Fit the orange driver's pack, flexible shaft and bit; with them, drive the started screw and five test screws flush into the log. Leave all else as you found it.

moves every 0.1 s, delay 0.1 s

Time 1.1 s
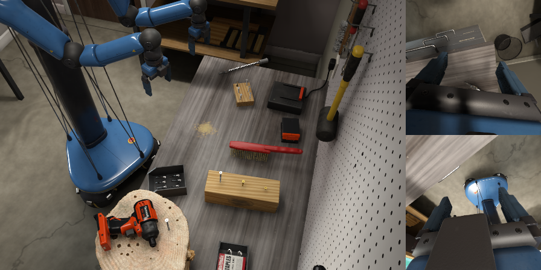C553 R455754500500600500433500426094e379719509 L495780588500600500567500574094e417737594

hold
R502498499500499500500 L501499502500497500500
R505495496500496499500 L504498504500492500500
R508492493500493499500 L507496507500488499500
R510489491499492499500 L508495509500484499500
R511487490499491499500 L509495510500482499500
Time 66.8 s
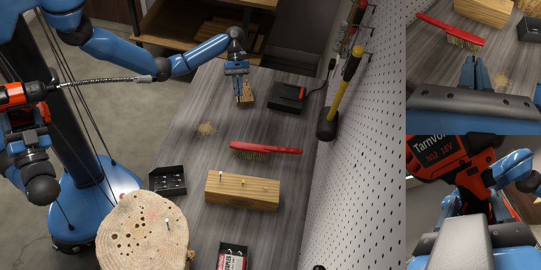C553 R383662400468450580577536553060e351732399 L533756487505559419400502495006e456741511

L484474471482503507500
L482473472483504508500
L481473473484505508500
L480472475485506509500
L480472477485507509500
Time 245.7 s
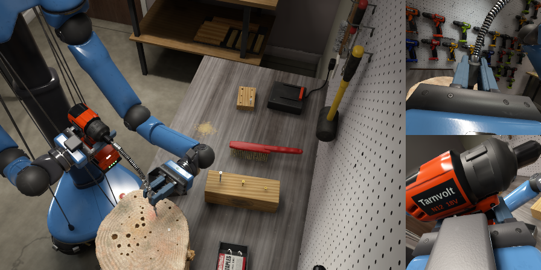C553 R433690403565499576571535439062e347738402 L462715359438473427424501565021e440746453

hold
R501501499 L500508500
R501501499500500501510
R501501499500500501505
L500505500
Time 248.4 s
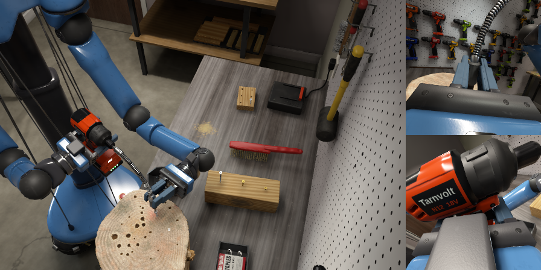C553 R433694403566499576571535439062e346740403 L462720359438473427424501565020e439747454

R502502499 L500509501
R501502499 L500509501
R501502499 L500509501
R501502499 L500509501
R501502499 L500509501
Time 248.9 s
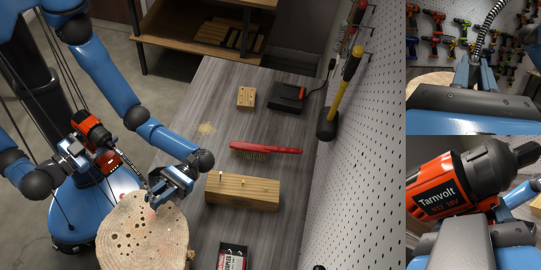C553 R433696403566499576571535439062e345740404 L462721359438473427424501565020e439747454

R502502499 L500509501
R502502499 L500509501
R501502499 L500509501
R501502499 L500509501
R501502499 L500509501
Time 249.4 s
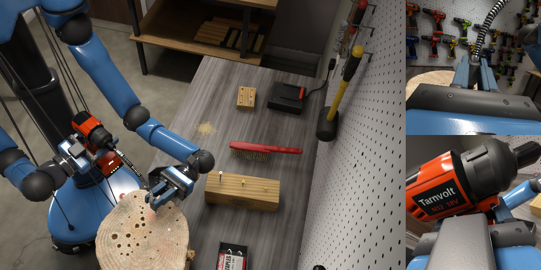C553 R433697403566499575571535439062e345741404 L462723359438473427424501565020e439747454

R501502499 L500509501
R502502499 L500509501
R502502499 L500509501
R501502499 L500509501
R501502499 L500509501
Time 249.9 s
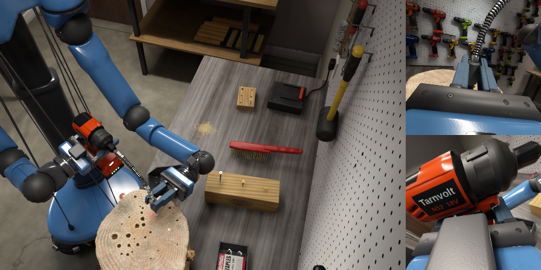C553 R433698403566499575571535439062e345741404 L462724359438473427424501565020e439747454

R501502499 L500509501
R502502500 L500509501
R502502500 L500509501
R501502499 L500509501
R501502499 L500510501
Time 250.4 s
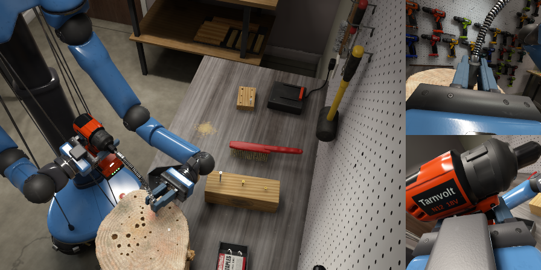C553 R433700403566499575571535439062e344742405 L462725359438473427424501565020e439747454

R501502499 L500510501
R502503499 L500510501
R502503499 L500510501
R502503499 L500510501
L500510501
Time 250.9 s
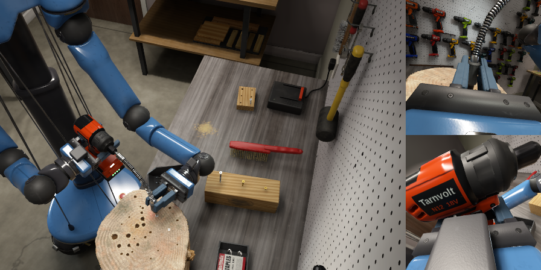C553 R433701403566499575571535439062e344742405 L462726359438472427424501565020e439747454

R501502499
R501503499
R502503499501500502510
R502502499501500502505
R501502499
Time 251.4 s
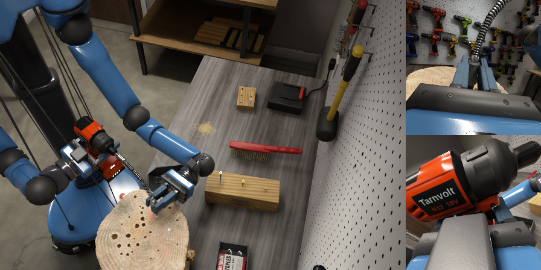C553 R433702403566499575571535439062e343743406 L462727358438473427424501565020e439747454

hold
L500505502
hold
hold
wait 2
R502499500500499502492
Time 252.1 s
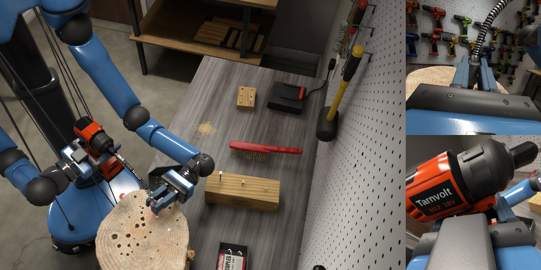C553 R433703403566499575571535439067e343743406 L462728358438473427424501565020e439747454

hold
R501499500501500501500
hold
hold
hold
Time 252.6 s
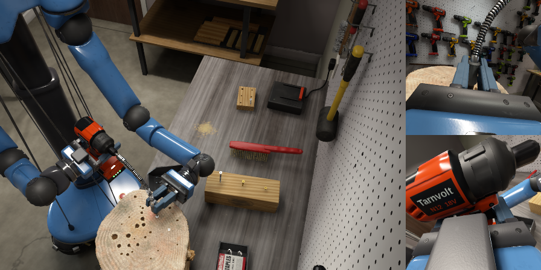C553 R433703403565499576571535439063e343743406 L462728358438473427424501565020e439747454

hold
R501500499500500502495
hold
hold
R502499500 L500506502
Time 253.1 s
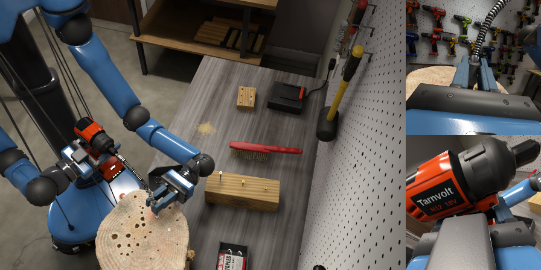C553 R433703403565500576571535439063e343743406 L462728358438473427424501565020e439747454

hold
hold
hold
hold
hold
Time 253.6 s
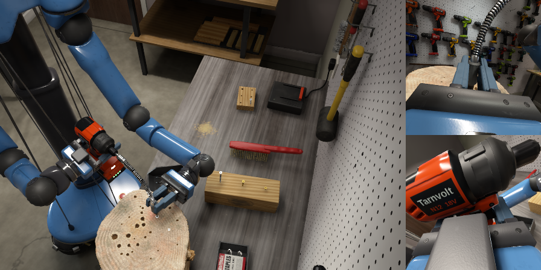C553 R433703403566500576571535439063e343743406 L462728358438473427424501565020e439747454

hold
L500506502
hold
hold
hold
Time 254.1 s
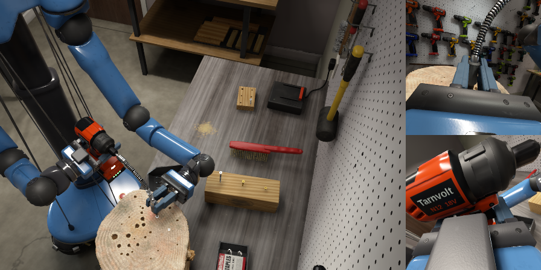C553 R433703403566500576571535439063e343743406 L462728358438473427424501565020e439747454

hold
L501506502
hold
R501499500501500501510
R501499500501500501504
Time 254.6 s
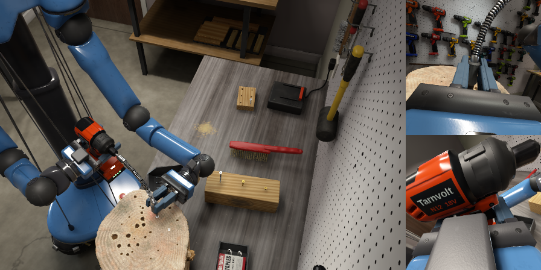C553 R433703403565500576571536439063e343743406 L462728358438473427424501565020e439747454

hold
hold
L500506502
hold
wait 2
R501499500500500501491
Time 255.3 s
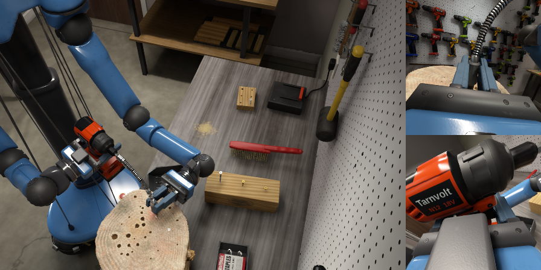C553 R433703403566499576571535439067e343743406 L462728359438473427424501565020e439747454

hold
hold
hold
hold
hold
hold
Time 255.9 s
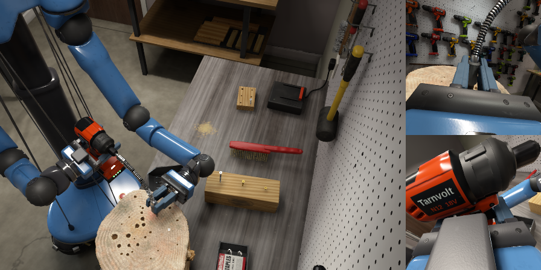C553 R433703403566499575571535439063e343743406 L462728359438473427424501565020e439747454

hold
R501498499500500502510
R501497499500500502504
hold
hold
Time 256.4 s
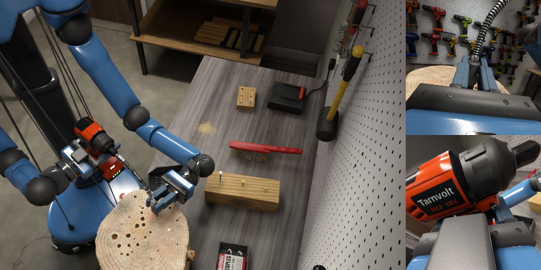C553 R433703403566500575570536439063e343743406 L462728358438473427424501565020e439747454

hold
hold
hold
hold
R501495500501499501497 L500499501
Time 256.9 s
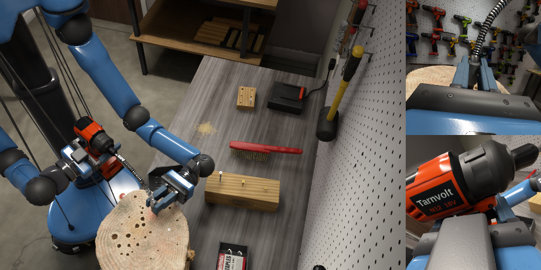C553 R433703403566500575571535439067e343743405 L462728358438473427424501565020e439747454

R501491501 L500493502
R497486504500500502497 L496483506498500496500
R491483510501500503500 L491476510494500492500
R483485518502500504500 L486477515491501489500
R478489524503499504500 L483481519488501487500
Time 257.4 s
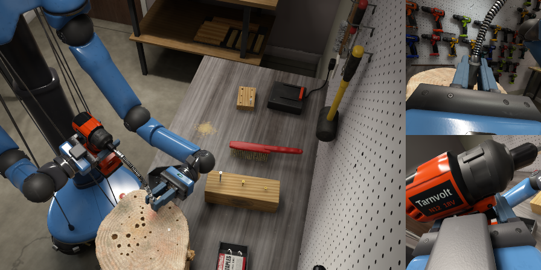C553 R432698404565500576570537439069e344742405 L462724360436475427424506564020e438748455

R476491526503499504500 L483484520487501486500
R477492525503500505500 L484487519487501486500
R477493524504500505500 L484488518487501486500
R477493524504499505500 L484489517487501486500
R477492524504499505500 L484490518487501486500
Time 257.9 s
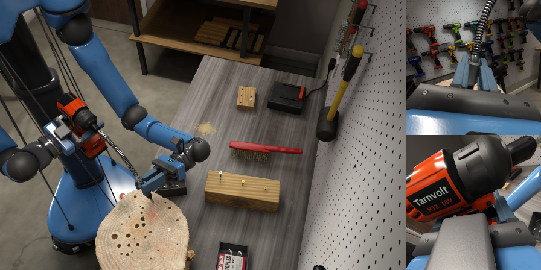C553 R420694417566500575568543441066e338749411 L454717369430477432429538560020e436751459

R477491524504499505500 L484490518487501486500
R476491525504499505500 L484491518488501486500
R477491524503499505500 L485492517488501486517
R480493521503499504500 L488494515489501488500
R485494516 L491495512492501490500
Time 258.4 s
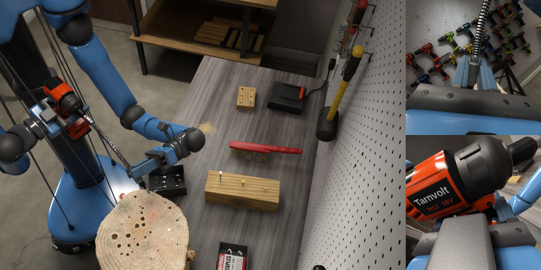C553 R408690430565501576565552444066e334754416 L447714377425481437443566548020e433753461

R492496509501500502500 L494497507
R497497504 L498499503498501498500
L507501507
L515503513500500500500
L522505519501498501500
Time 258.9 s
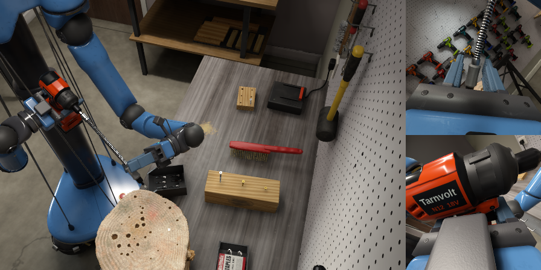C553 R404689434565500576563555446065e332755418 L446713381422483439450575544037e434754463

L526507525502497502500
L528512532505493504500
L529516536508488506500
L530518537509486507500
L529518538509486507500
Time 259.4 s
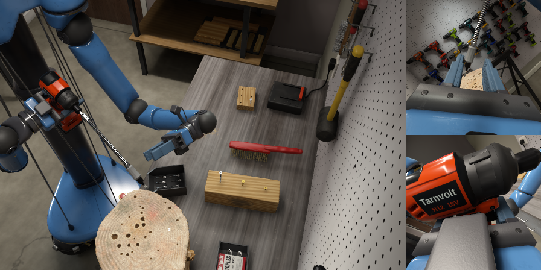C553 R404689434565500576563555446065e332755418 L461719396431484429441568543037e435756472

L529518538509486507500
L527516535509487507500
L516510521506492504500
L505503507
hold
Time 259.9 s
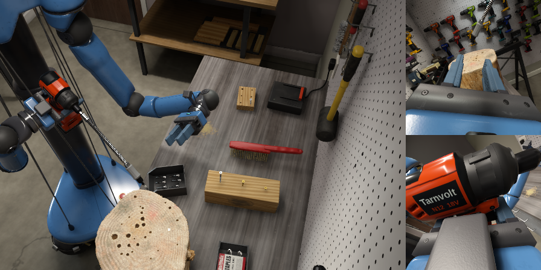C553 R404689435565500576563555446065e332755418 L475728413451489413424554537037e431760483

hold
hold
hold
L511507517503494503500
L524515533507488506500
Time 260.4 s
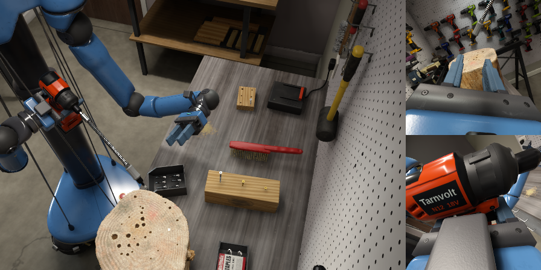C553 R404689434565500576563555446065e332755418 L476728413451490413424554537037e431760483

L529518539509485508500
L528518539509485508500
L528518539509486507500
L528518538509486507500
L527518538509486508500
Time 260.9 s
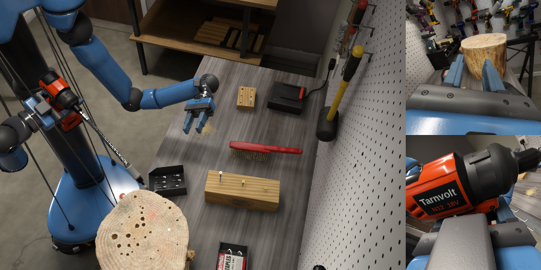C553 R404689435565500576563555446065e332755418 L491737433476499403410538522037e429761491

L526518538509486508500
L527517539510485508500
L527517539509485507500
L526517540509486507500
L526518540509486508500
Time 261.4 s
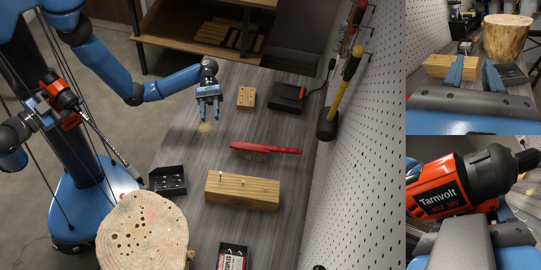C553 R404689434565500576563555446065e332755418 L506748454502515401402522501037e429761498

L526518540509485508500
L525518540509485507500
L525517540509485507500
L525517541509485508500
L524517541509486508500
